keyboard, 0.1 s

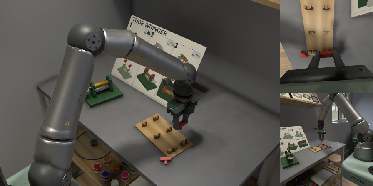R 146 867 894, 1 100 0, 75 -1 66, 39. Camera 1823, 0 63 78, 100 0 0

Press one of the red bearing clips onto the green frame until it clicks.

> a13 r8 w14 q4 x10
